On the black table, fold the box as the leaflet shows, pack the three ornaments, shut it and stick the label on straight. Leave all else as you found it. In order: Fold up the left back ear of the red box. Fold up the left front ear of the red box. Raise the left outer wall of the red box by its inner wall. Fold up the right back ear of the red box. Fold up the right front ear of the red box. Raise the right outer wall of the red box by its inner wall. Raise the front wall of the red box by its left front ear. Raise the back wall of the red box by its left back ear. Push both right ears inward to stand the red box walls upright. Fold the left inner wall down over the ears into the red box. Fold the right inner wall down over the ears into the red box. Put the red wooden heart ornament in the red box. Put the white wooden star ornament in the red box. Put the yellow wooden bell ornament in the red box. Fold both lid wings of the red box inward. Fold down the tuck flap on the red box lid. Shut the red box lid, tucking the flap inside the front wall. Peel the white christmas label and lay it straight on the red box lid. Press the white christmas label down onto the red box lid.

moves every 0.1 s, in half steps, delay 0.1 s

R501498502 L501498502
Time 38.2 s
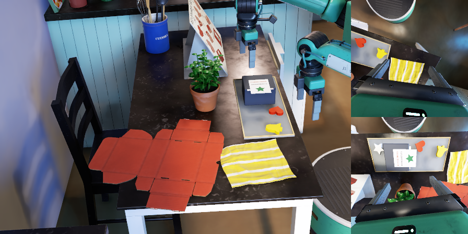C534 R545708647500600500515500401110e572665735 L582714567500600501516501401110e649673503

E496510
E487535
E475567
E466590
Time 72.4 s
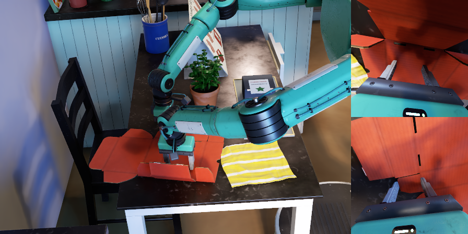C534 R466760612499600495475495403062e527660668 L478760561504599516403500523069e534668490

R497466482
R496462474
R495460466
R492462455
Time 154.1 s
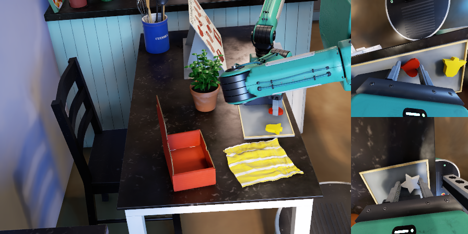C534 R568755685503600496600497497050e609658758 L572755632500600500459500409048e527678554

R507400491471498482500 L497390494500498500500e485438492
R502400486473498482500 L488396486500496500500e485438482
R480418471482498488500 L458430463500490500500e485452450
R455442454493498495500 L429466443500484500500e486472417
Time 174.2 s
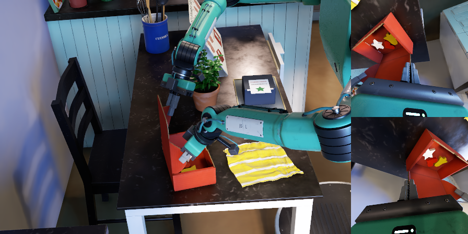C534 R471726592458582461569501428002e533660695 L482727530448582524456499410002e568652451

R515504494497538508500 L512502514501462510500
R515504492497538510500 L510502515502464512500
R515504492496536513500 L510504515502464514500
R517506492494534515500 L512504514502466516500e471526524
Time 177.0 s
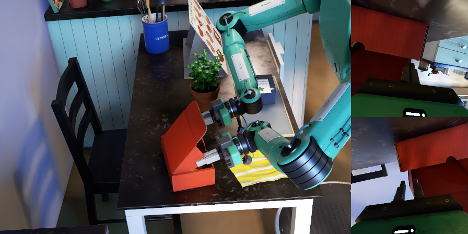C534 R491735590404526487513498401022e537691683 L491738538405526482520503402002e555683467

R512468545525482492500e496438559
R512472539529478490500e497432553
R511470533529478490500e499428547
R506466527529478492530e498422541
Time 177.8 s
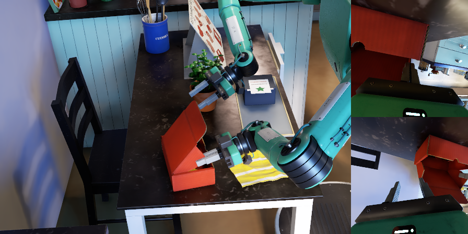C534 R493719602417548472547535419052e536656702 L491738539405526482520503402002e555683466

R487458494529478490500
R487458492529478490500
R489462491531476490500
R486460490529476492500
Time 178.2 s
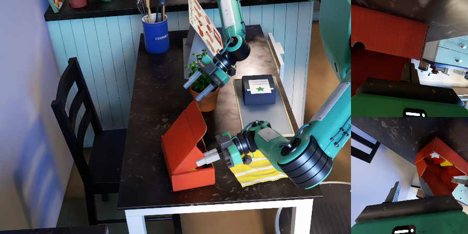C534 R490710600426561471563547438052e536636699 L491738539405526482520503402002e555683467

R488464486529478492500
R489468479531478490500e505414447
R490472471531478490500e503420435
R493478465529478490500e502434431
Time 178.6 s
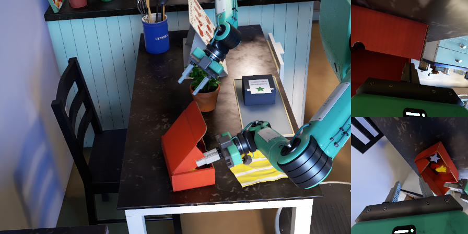C534 R487703596435572474575554462052e537618689 L491738539405526482520503402002e555682467

R494486460529478490500
R496492460529478492500
R500496460529478492500
R500498460531478490500
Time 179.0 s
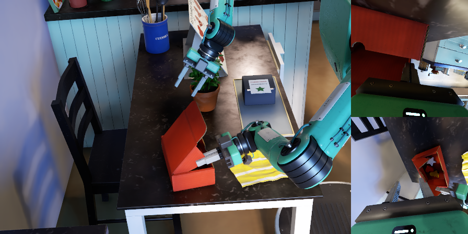C534 R486701587443580479582554484052e537610677 L491738538405526482520503402002e555682467

R500500458531478490500
R500500456529478490500
R498504442521482493500e492516426
R497508434514488496500e491522424
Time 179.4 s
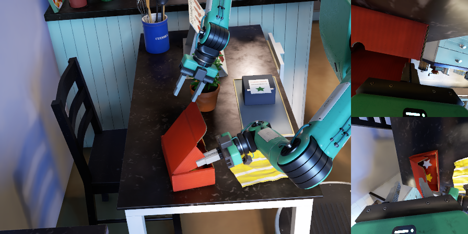C534 R485702575453588490587548511052e536608657 L491738538405526482520503402002e555682467

R500506456
R502500486
hold
hold
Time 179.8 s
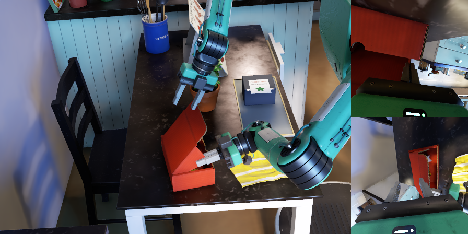C534 R485703569454588492587547515052e536610651 L491738538405526482520503402002e555682467

hold
R508520501502498500500
R514540502502496500500
R519544503
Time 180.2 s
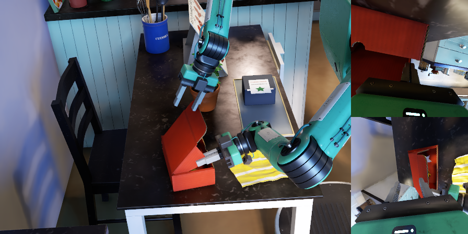C534 R485706569454588492587547516052e535611651 L491738538405526482520503402002e555682467

R519540507
R517542506e494518487
R509548505
R503550504500500502500
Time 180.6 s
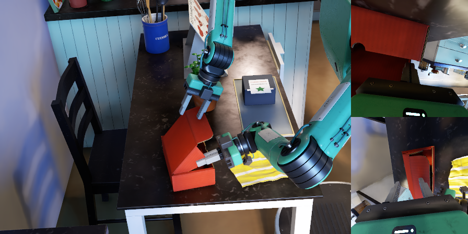C534 R489716569454589491587547516052e534615649 L491739538405525482520503402002e555683467

R498546502e484546498
R494538501e481556507
R490532501
R490520501
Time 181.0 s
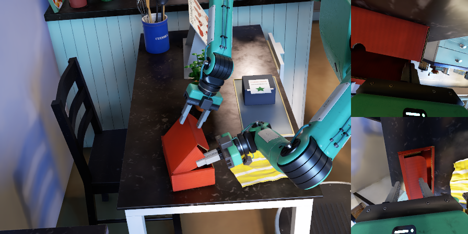C534 R487724569454588492587547516052e531624649 L491739538405525482520503402002e555683467

R496508503500500498500
R502496502502500486500
R505488503506500473488
R508484503507500467500
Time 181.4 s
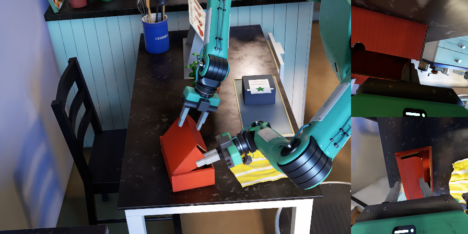C534 R487724569461592493590540517052e530625650 L491738538405526481520502402002e555683467

R510484503505502467500
R508490503501502478500
R502494502499500492500
hold
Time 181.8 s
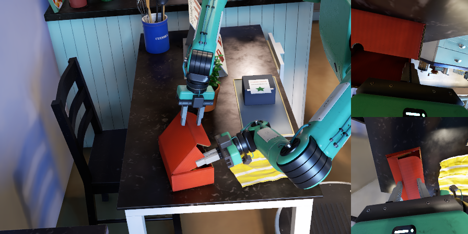C534 R489722570480598496596521518041e529630651 L491738538405526481520502402002e555682467

hold
R502498502 L505498503502502500520
hold
L502498502
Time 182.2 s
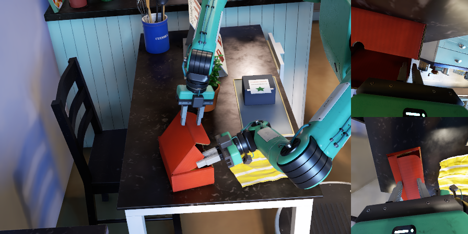C534 R489721570480598496596521518040e529630652 L491738539405526482520503402022e555682467

L502500500500500502500
L506498503500498502500
L539488517500490500500
L568476523500484500500e487524524
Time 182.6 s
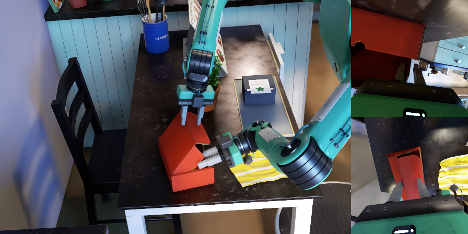C534 R489721570479598496596521518040e529630652 L495738540406526479523503403022e555684468

L561472489497494496500e509494491
R500500502 L537472450493508491500e544456437
R500508502500494500500 L519474435490520487500e565432416
R501514504500488500500 L508478442490528483500
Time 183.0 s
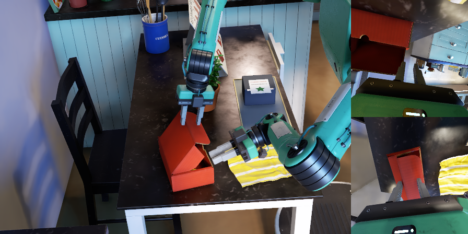C534 R488722570480598496596521520040e529630652 L504732532407531481519498402022e562677458

R503520506e498510498 L488478455487532482500
R507520507 L469478466487532482500
R507512505 L455480478489530481500
L446484487489530479540
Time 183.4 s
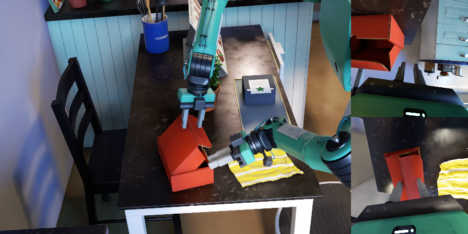C534 R489725570480598495595521523041e529631652 L499728524409542498497489401022e574666448

L443486494487532480540
L443488496487532482540
L441490500489530481531e481456507
L443492508489530481500
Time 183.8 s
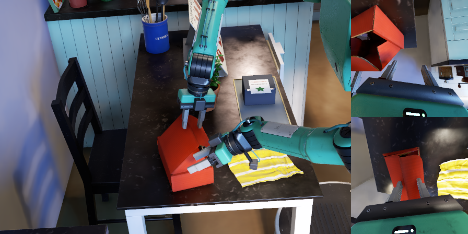C534 R489725570480598495595521523041e529631652 L487726522418555514472483405077e578656445

L444496516487532482500e457456524
L445502524487532482500e448466532
L450506531487530482500e439468541
L455510539487530480500e432464550
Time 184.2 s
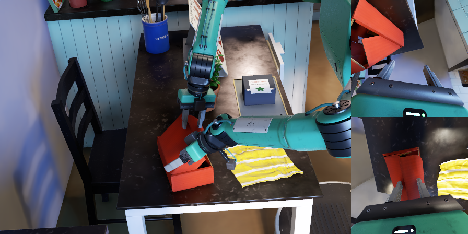C534 R489725570480598495595521523041e529631652 L474726526431567527449481416080e569647450

L458514544487530480500e426466561
L460516546489530481500e432478560
L462516546489530481500e437506557
L464516545487532482500e446532550
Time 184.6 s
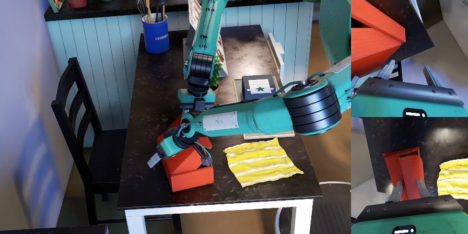C534 R489725570480598495595521523041e529631652 L463729535449579534429483432080e555641461

L467516549487532482500e443542556
L469520549489532481500
L468522547489532481500
L470526545487530482500
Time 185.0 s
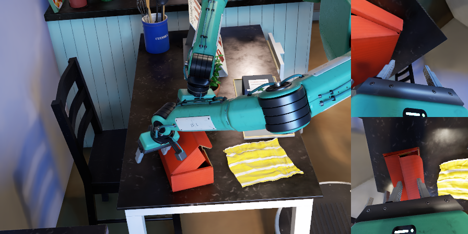C534 R489725570480598495595521523041e529631652 L455734545470588537413490453080e543648473

L472530544487530482500
L476538546490530483500
L477556550492520489500
L479570551e468556587
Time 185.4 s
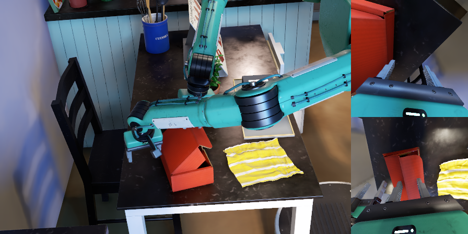C534 R489725570480598495595521523041e529631652 L448744556491594534403500475080e530660496

L493564535498502500500e484544557
L508546515e497530523
L519522505e500514502
L523506505
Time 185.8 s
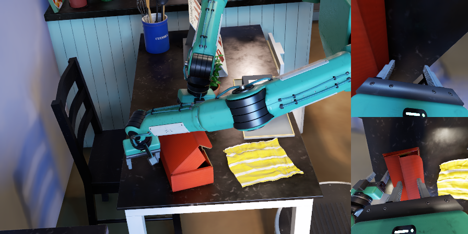C534 R489726570480598495595521523041e529631652 L448755561492594533403500476080e528666502

L515498504
hold
hold
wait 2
L504496499
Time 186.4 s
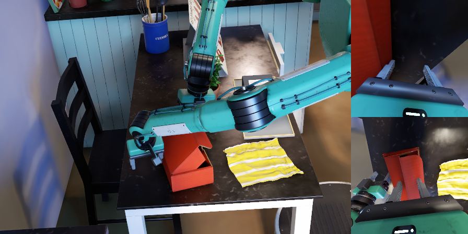C534 R489726570480598495595521523041e529631652 L450755562491594533403500476080e529665501

hold
L502498500
hold
hold
R496506503498500512500
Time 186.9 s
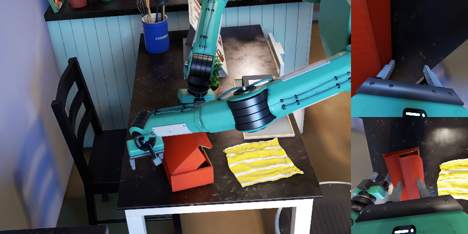C534 R489726570480598495595521523041e529631652 L450755561491594533403500476080e529665500

R492512503495502523504
R490512503493502525500
R490512501495502523500
R488512500497500519500
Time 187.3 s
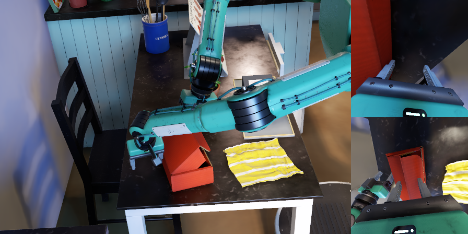C534 R488728570466594492591535521045e530629651 L450755561491594533403500476080e529665500

R486514500498500512500
R488518500e498512488
R492522501500500500500
R496526501501500494500 L504498501
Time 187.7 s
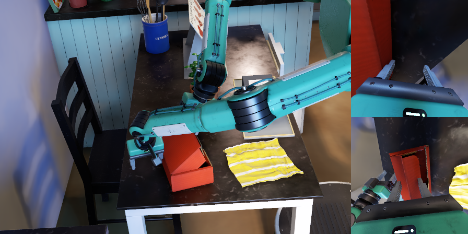C534 R486731570460591491589541520045e529629649 L450755561491594533403500476080e529665500

R500530502503500490504
R501528504504500485500
R502524502504502483500
R505522503506502483500
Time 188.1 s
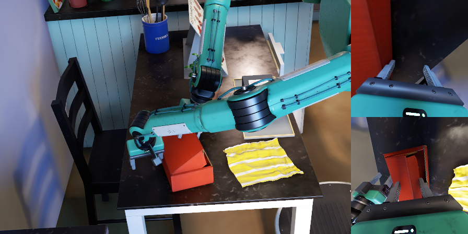C534 R485736570468595493592533521051e528636649 L450755561491594533403500476080e529665500

R511520505505500481500
R517520506503500479500
R521520505503500479509e497528496
R523520507505500477500
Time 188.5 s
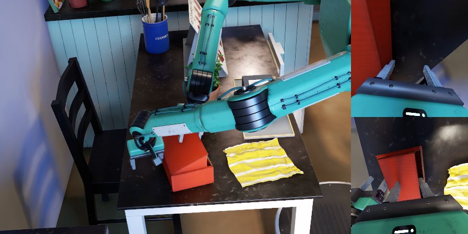C534 R487740570481598496596520522053e527641648 L450755561492594533403500476080e529665500

R521516505505500477510
R515518504505500477500
R508518503505500479500
R506518501
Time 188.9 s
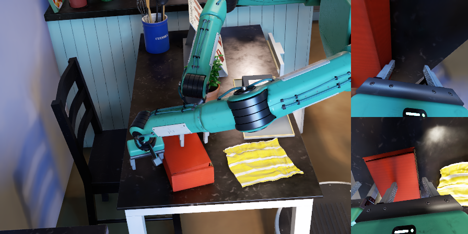C534 R490744571496600499597504522070e527648647 L450755561491594533403500476080e529665500

R504514501
hold
hold
hold
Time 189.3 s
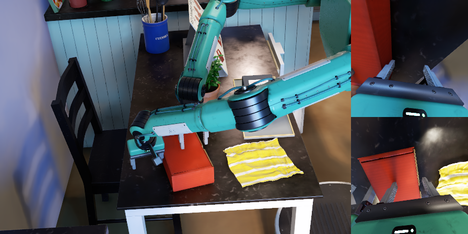C534 R490745571498600500597502522070e527649647 L450755561491594533403500476080e529665500

R503472506497500494500 L493454493
R498434512493500493460e498470529 L489410481
R478422529491500495460 L507396465e512444458
R462438544492500497462 L536410455e526442438
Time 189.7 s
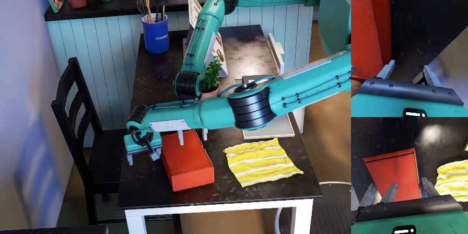C534 R489736573500600496597501522050e527643653 L449743558491594533403500476080e530657494

R445458554492500497500 L563428457e538446426
R438474559490500497500 L580446468e542454427
R436482562490500497500 L592468491502506500500e540474438
R440484559492500499500 L592482511505512503460e539486446
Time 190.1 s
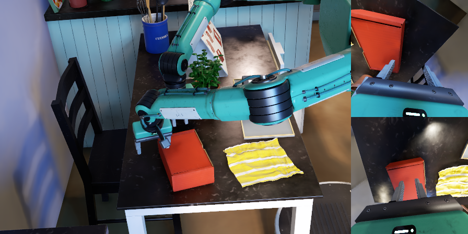C534 R476728585502599489597500522022e527643663 L463729550491594533403499476080e540646478

R465490535 L586492522509522507460e532500457
R490496512498500500500 L578494525511530509460e526510466
L574496526514534510480e527516466
L573496528514534512500e528518468
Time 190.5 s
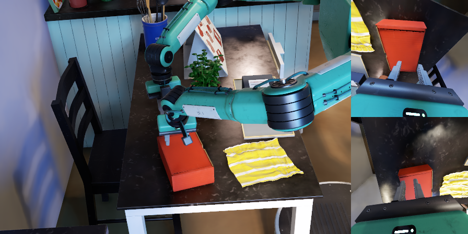C534 R469726591503599486597500522022e527645665 L480727554492591541400494493035e547646468

L573496528514532512500e524520472
R503496504 L571492528514532512500e528520470
L573494528514532514500e525520474
L572496526514530516500e527522474
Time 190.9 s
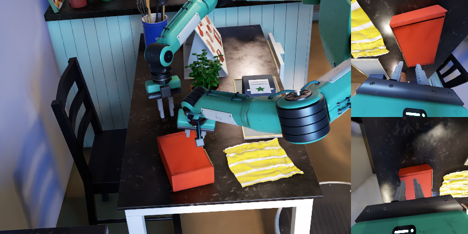C534 R469726591502599486597501522022e527645666 L494727559494586551402485514035e552648463

L571492528517530518500e523518479
L572498534514530516500
L564494541515528518500
L563496546515528520500
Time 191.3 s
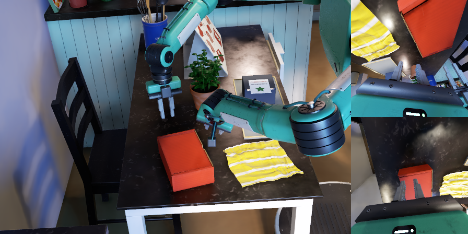C534 R470727591503599486597501522022e527645666 L509726566496579561411470533035e558652458

L559496548515528520500
L556496553517526520500e495520505
L553496559517526522500e486516512
L549496562516526524500
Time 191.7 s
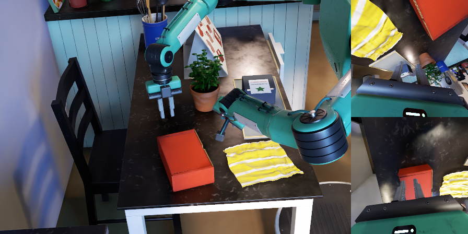C534 R470727591503599486597501522022e527645666 L523725578499570572427450547035e558658458

L547496562516524524500
L547496562516522524500
L547496562516522524500
L547496562516522524500
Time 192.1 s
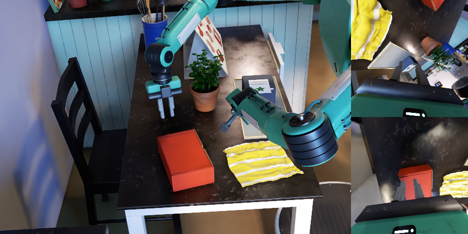C534 R470727591503599486597501522022e527645665 L533725591500561579447433552035e553663463

L547496562518520526500
L547496562518520528500
L549496562516520528500
L549496562516518528500
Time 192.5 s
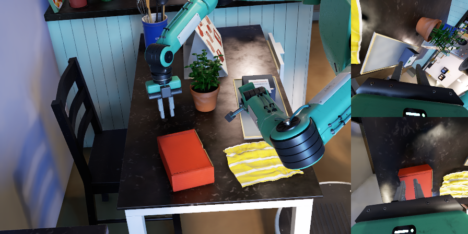C534 R470727591503599486597501522022e527645665 L543724604502551586471418549035e549672469

L547496562518516528500
L545500562518514528500
L546508566516512524500
L543520573511510519500
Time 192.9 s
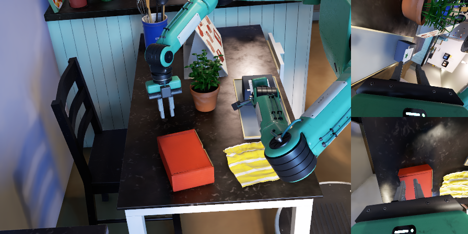C534 R470727591503599486597501522022e527645665 L551724616503541591492409542035e549686475

L529542577
L518558570
L508542541
L504514514500500502500
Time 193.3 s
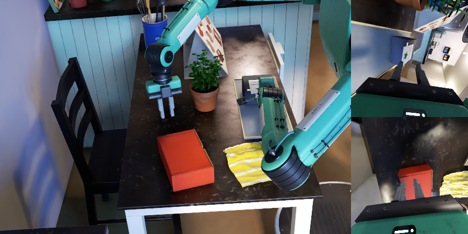C534 R470727591503599486597501522022e527645665 L558734633505537593501407537035e550706490

hold
hold
hold
hold
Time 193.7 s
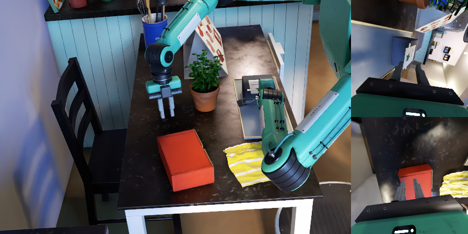C534 R470727591503599486597501522022e527645665 L558735633504537593502407537035e550706491

L499514524500496500505
L499526547500494500500
L500522546
L502512532500498500500
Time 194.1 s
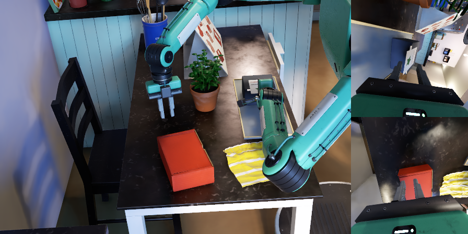C534 R470727591503599486597501522022e527645665 L557739641502537593501407537040e552713498

L502506516
hold
hold
L502498500500500500460
